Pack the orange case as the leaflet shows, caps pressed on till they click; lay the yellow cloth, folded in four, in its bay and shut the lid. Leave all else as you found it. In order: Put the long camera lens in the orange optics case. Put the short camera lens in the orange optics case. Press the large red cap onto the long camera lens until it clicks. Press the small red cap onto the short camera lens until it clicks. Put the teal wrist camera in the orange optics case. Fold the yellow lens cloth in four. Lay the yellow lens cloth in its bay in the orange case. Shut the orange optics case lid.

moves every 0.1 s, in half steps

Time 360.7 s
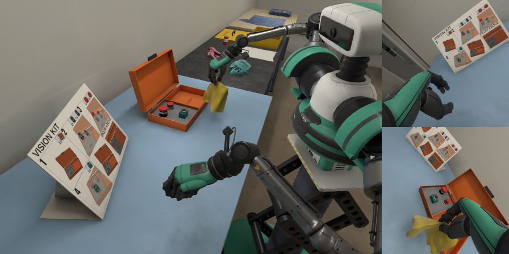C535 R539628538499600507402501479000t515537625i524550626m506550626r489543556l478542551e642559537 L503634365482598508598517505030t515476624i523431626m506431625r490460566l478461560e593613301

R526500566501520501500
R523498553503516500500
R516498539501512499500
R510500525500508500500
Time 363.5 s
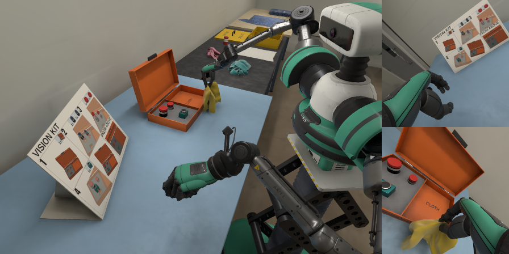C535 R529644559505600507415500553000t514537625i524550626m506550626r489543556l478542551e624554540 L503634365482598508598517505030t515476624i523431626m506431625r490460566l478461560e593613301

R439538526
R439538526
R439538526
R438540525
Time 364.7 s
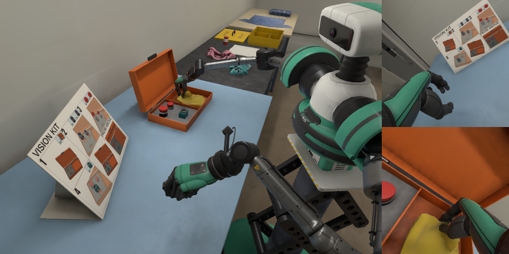C535 R496669573505600508415500553000t515537625i524551626m506551626r489543556l478542551e596600544 L503634365482598508598517505030t515476624i523431626m506431625r490460566l478461560e593613301

hold
R497506500
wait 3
Rt502519493m499491495
Rt502512496i499496498m500497497r500499502l500499501
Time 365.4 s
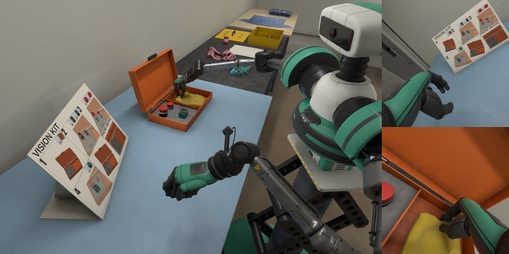C535 R495670573505600508415500553000t514537625i524551626m506551626r489543556l478542551e595603543 L503634365482598508598517505030t515476624i523431626m506431625r490460566l478461560e593613301

Rt501499498i501510501m500508499r501497506l501498505
Rt501490499i500514500m501515499r500498509l500499506
Rt500488499i500517500m500516499r500498507l501499507
R500500500i499511498m500511500
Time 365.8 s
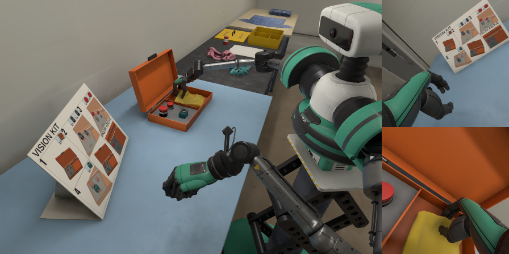C535 R495670573505600508415500553017t515531624i524564626m506562624r490541564l478540557e595603543 L503634365482598508598517505030t515476624i523431626m506431625r490460566l478461560e593613301

Rt500495500i499504499m500507501r500500502l501499503
Rm500505501
Rm500505501r500500501
Rm500505501
R497498503m500505501
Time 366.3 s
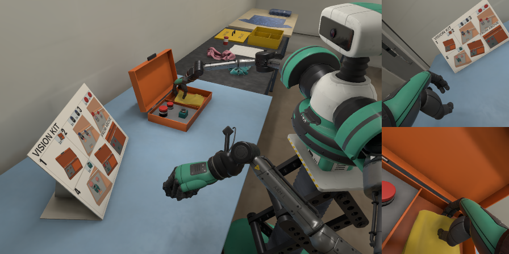C535 R495670573504600508415500553026t515526624i523568625m506566625r490540566l479539560e596603543 L503634365482598508598517505030t515476624i523431626m506431625r490460566l478461560e593613301

R490486505
R483470507m500505501
R485452505
R492440503
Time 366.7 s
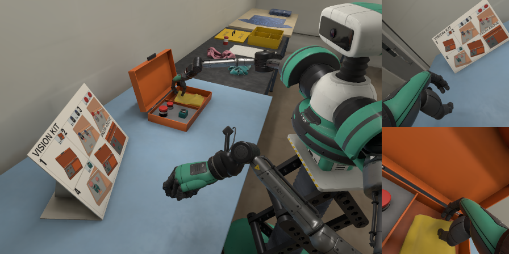C535 R493664574505600508415500553028t515526624i523568625m506569625r490540566l479539560e594602542 L503634365482598508598517505030t515476624i523431626m506431625r490460566l478461560e593613301

R497440503m501501501
R500452500m500497500
R500472500
R500490500m500497499
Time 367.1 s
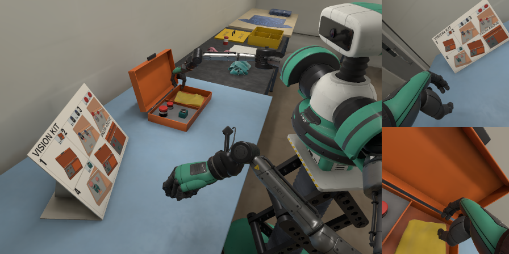C535 R493654574504600508415500553028t515526624i523568625m506569626r490540566l479539560e595599543 L503634365482598508598517505030t515476624i523431626m506431625r490460566l478461560e593613301

hold
hold
R512484495502496507500
R523466489504492517500
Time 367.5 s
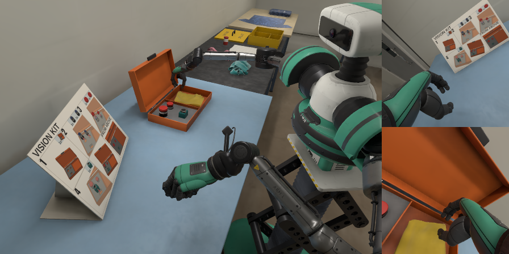C535 R493653574503600509414498552027t515526624i523568625m507567625r490540566l479539560e597597544 L503634365482598508598517505030t515476624i523431626m506431625r490460566l478461560e593613301

R534448482504488525500
R538438478504486528500
R533426478506484529500
R519418482506486529500
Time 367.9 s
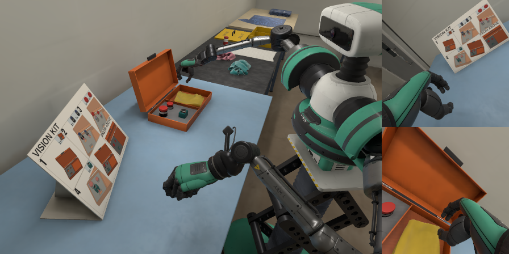C535 R499640570482597513412478542027t515526624i523568625m507567625r490540566l479539560e610573546 L503634365482598508598517505030t515476624i523431626m506431625r490460566l478461560e593613301

R493412493509490526500
R469410505511496521500
R452412511512500516500
R447416514514502515500
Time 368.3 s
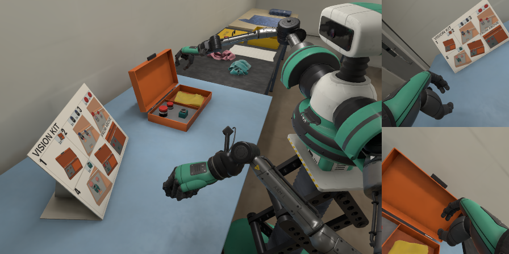C535 R493620570465592520416460536027t515526624i523568625m507567625r490540566l479539560e613568545 L503634365482598508598517505030t515476624i523431626m506431625r490460566l478461560e593613301

R455434514512502511500
R467452510509502508500
R482474505
R494490500
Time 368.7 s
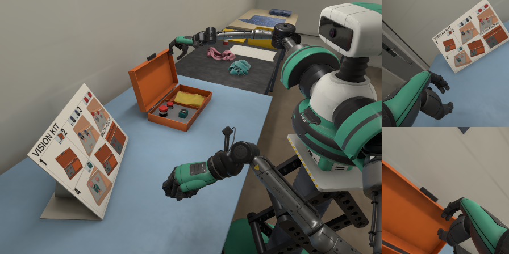C535 R486610572461588526418454534027t515526624i523568625m507567625r490540566l479539560e610573546 L503634365482598508598517505030t515476624i523431626m506431625r490460566l478461560e593613301

hold
hold
hold
Rt500497502i500505502m500502501r500500501
Rt500485503i500517503m499512502r500498512l500499504
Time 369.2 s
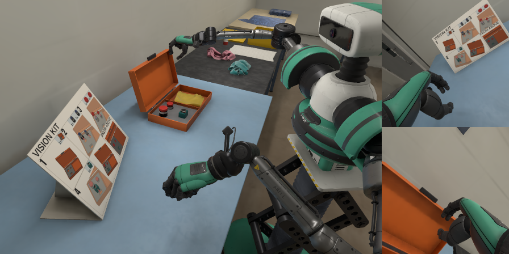C535 R486610572461588526419453534028t515525624i523569626m507568625r490540566l479539560e610573546 L503634365482598508598517505030t515476624i523431626m506431625r490460566l478461560e593613301

Rt500472501i499530500m499523502r498512541l501500525
Rt500468498i498531498m498529501r497541554l497523546
Rt500475496m498528498r497565542l492558540
Ri498511498r499550518l492563519
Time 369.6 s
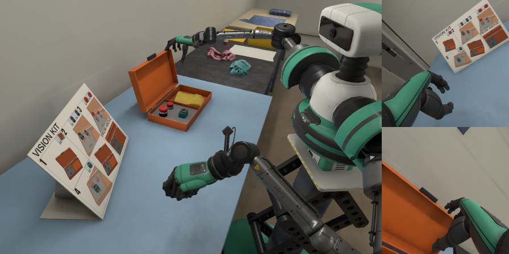C535 R486610572461588526419453534092t515493624i522602625m505597627r487574621l476559605e610573546 L503634365482598508598517505030t515476624i523431626m506431625r490460566l478461560e593613301

Ri499504499r501526501l496540500
Rr501512498l500515495
Rl500507496
Rr500506499
